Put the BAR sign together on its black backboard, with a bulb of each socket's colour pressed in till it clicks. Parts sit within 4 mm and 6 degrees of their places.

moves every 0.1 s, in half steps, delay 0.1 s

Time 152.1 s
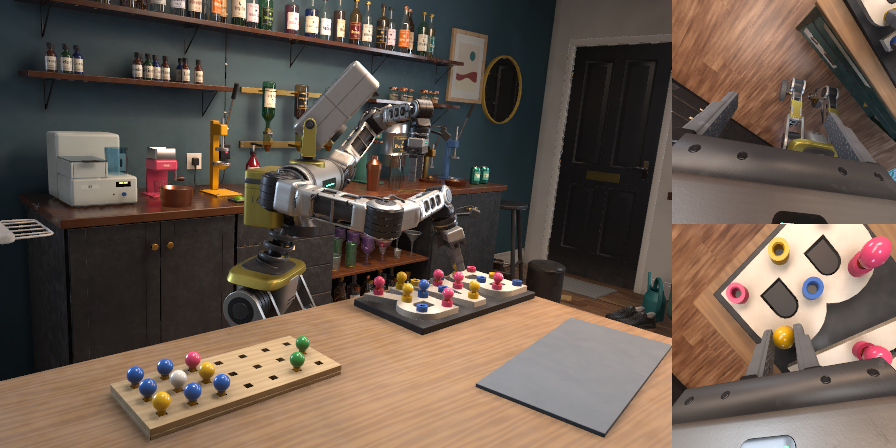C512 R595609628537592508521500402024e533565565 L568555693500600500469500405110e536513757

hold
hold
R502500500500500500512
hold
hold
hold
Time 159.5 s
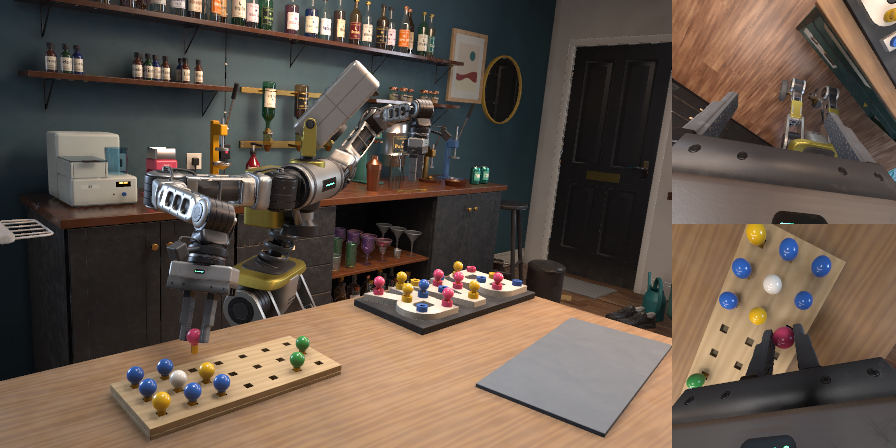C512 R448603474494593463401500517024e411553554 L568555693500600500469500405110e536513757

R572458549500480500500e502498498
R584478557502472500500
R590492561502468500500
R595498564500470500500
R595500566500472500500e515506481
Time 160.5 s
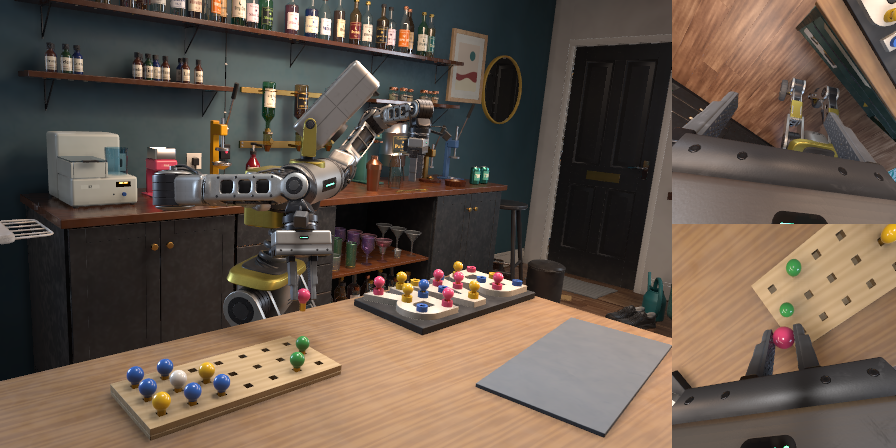C512 R494595507511593464405499468024e418552547 L568555693500600500469500405110e536513757

R589500573502472500500
R589500575500472500500
R587500575500470500500
R583500575500470500500
R583500577500472498500
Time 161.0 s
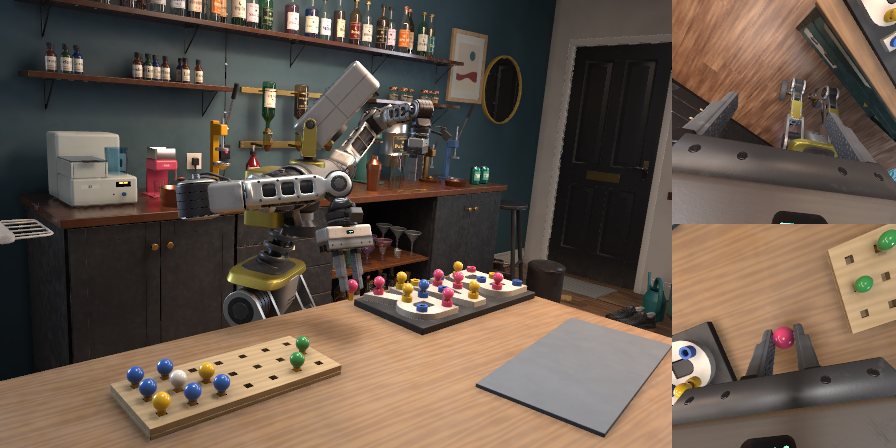C512 R520595529522593469419499441024e438555533 L568555693500600500469500405110e536513757

R583500579500472500500
R581500581502472500500
R581500581502472500500
R579500583500472500500
R577500585500472498500e608506498
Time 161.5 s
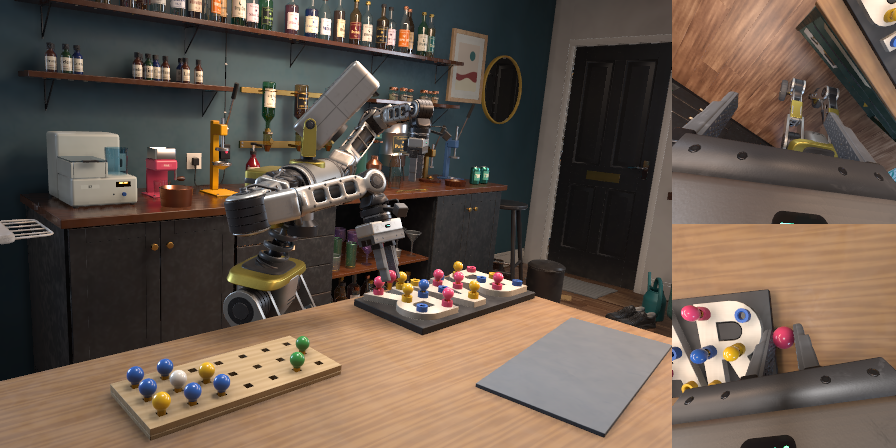C512 R540595549528593476435500424024e461558527 L568555693500600500469500405110e536513757

R577500585500472498500
R575498585500472500500
R573500587500470500500
R573500587500470498500
R571500589502472498500
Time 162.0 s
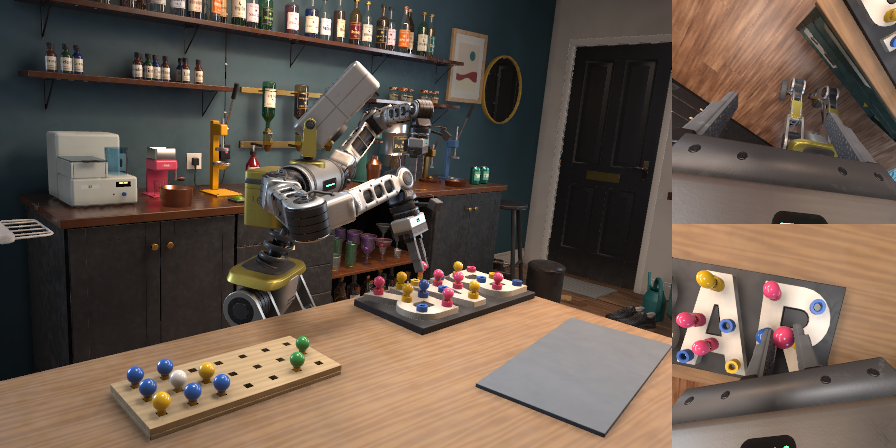C512 R561595573534593484458499409024e491560530 L569555693500600500469500405110e536513757

R570500591502472500500
R568500592500472500500
R568500592500472498500e576492553
R566500594500472498500
R564498594500472500500
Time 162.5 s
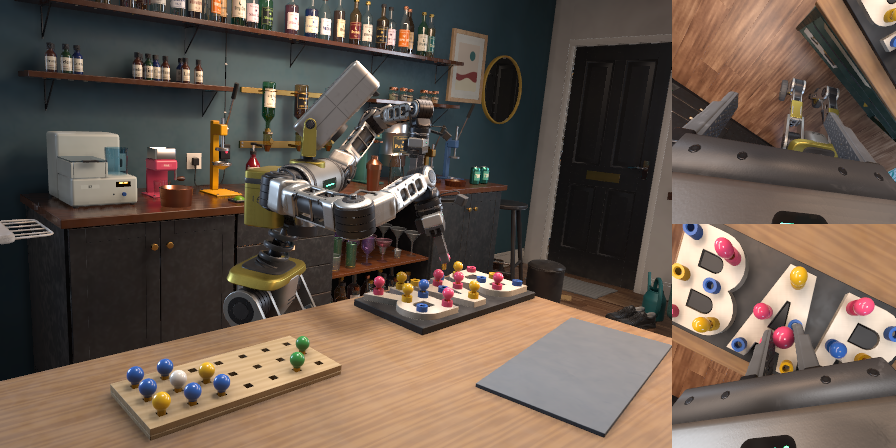C512 R580595598537593493483500401024e516560543 L568555693500600500469500405110e536513757

R564500594500472500500
R564500596502472498500
R562500596502472498500
R560498596500472498500
R555502590500468498500
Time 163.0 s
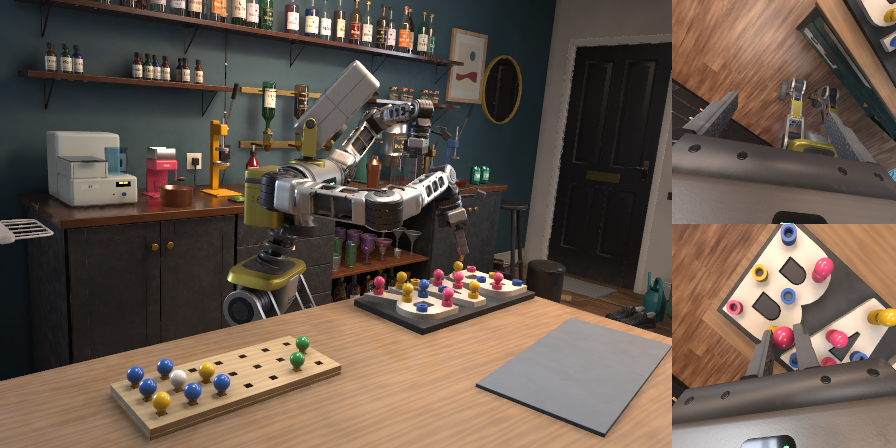C512 R597595624537593503510500400024e533559563 L568555693500600500469500405110e536513757

R551506582500466500500
R543520568502476500500
R534532555
R521538531
R510532510500500498500
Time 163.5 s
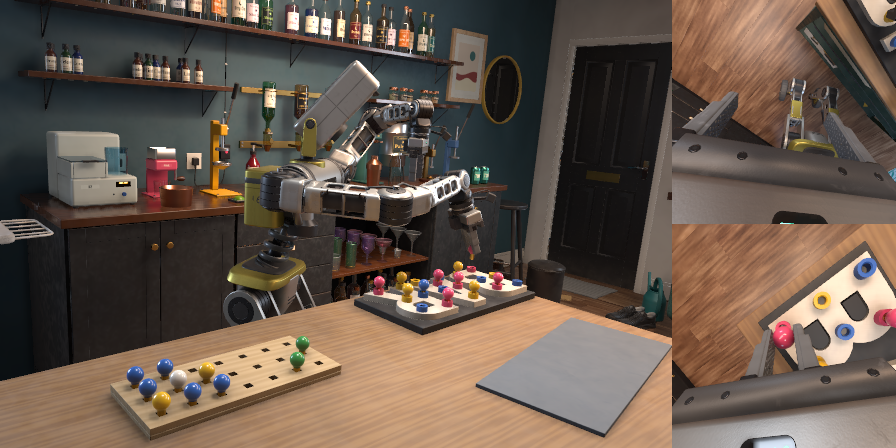C512 R608600643535593511529500404024e541560583 L568555693500600500469500405110e536513757

R502520500
hold
hold
hold
R500506500
R500512500
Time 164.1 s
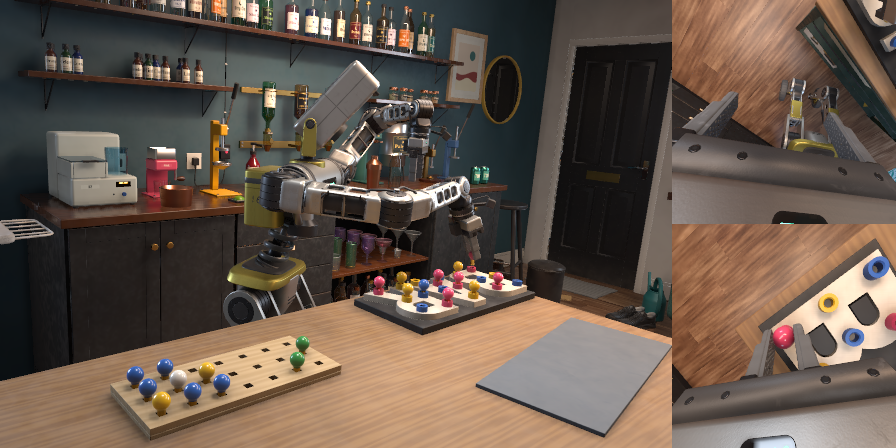C512 R609604644536593511529500404024e541562585 L568555693500600500469500405110e536513757

R500514500
R498514500
R498518500
R500520500
R502526500
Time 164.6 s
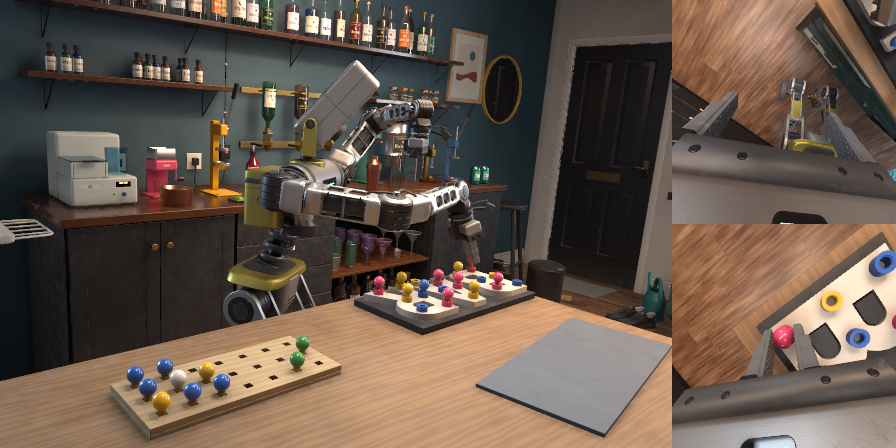C512 R609608644536593511529500404024e541564584 L568555693500600500469500405110e536513757

R500534500
R500544498
R500550498
R500532498
R500514498
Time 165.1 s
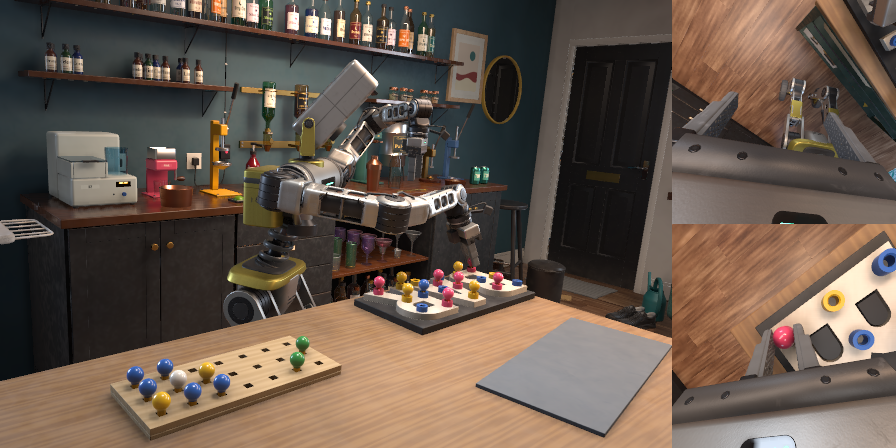C512 R609609644539591512529500404024e541565584 L568555693501600500469500405110e536513757

R500510498
hold
hold
hold
R502502500500500500500
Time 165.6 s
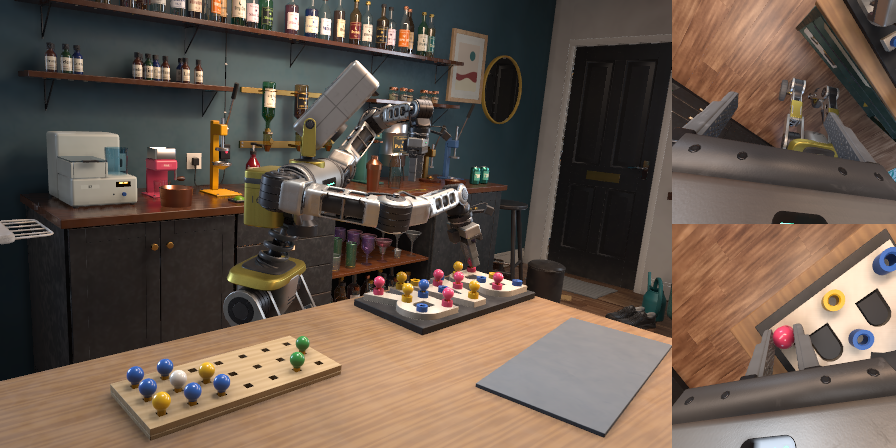C512 R609609644537592511529500404024e541565584 L568555693500600500469500405110e536513757

hold
hold
hold
R500500500
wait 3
R500500500500500500513
hold
hold
R500492500500500502500
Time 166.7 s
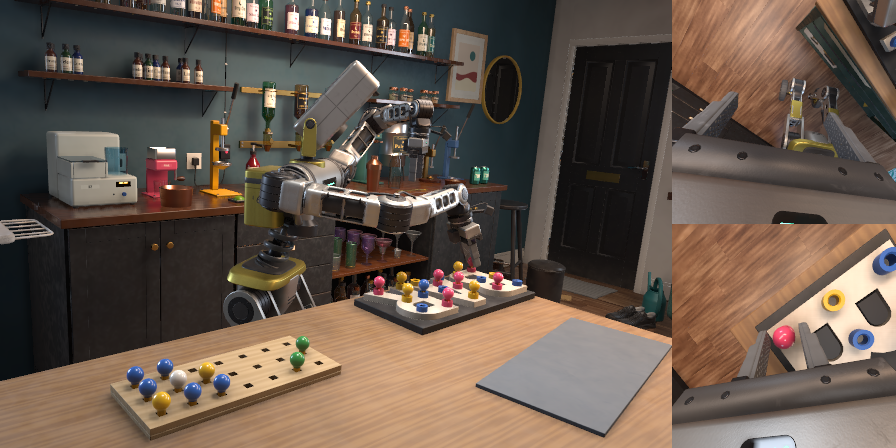C512 R609609644537592511529500404037e541565584 L568555693500600500469500405110e536513757

R500478498
R491464486
R477456467500502500500
R464462443500510502500
R453476428500524502500
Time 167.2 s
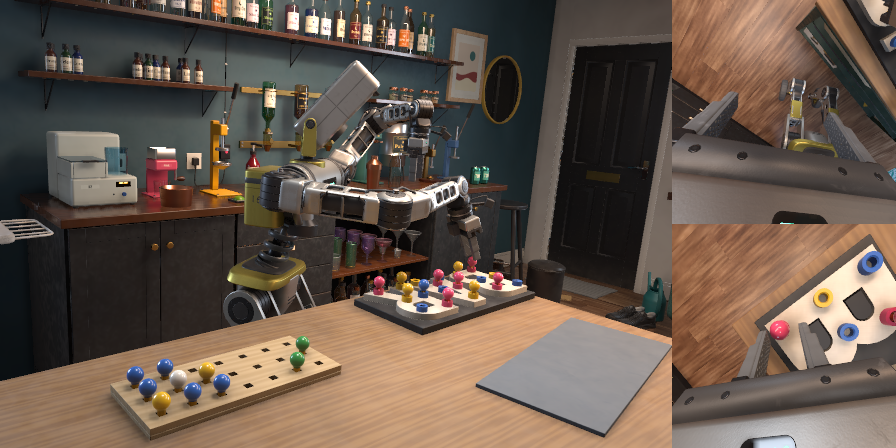C512 R606602640536593511529500404037e540561580 L569555693500600500469500405110e536513757

R445492418500532502500
R441498412500530502500
R439500410500526504500
R436502408498526504500
R437502410498528504500
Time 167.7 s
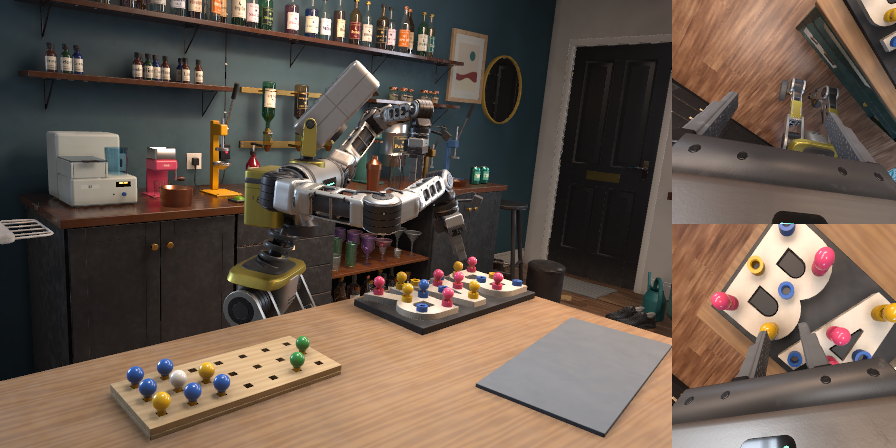C512 R592598618537593502505501400037e530561559 L568555693500600500469500405110e536513757

R437502410500528502500
R435502410500526502500
R435502410500526504500
R435502410500526504500
R433502410500526504500
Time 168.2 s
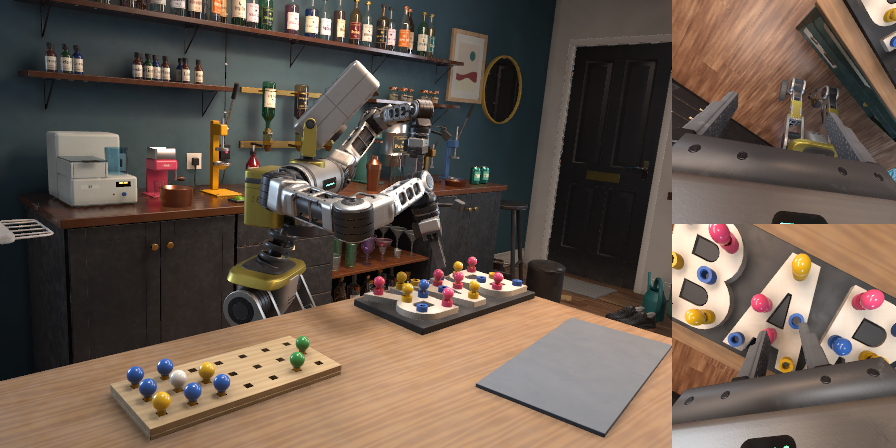C512 R574599594534594493480500402037e513562541 L568555693500600500469500405110e536513757

R433502412500526502500
R433500414500526502500
R433500414500526502500
R433500414500526502500
R431502415500526502500
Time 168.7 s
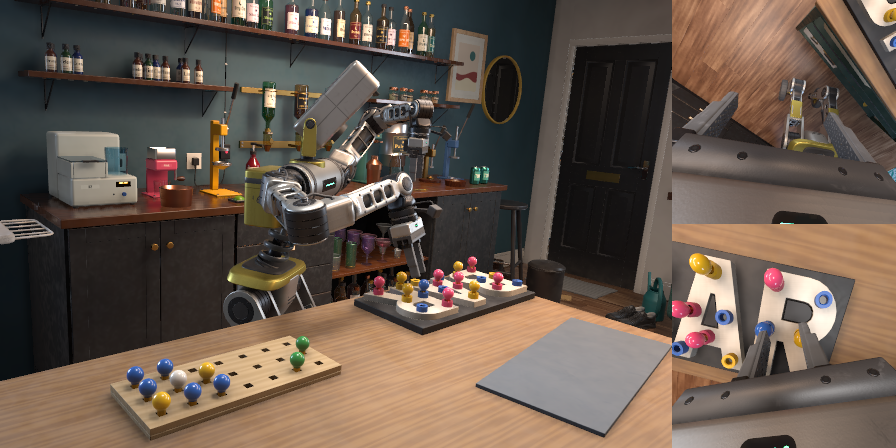C512 R556599570530594486457501410037e488561529 L568555693500600500469500405110e536513757

R431502417500526504500
R431500417500526504500
R429500417500526502500
R427500417502526502500
R429500419502526502500
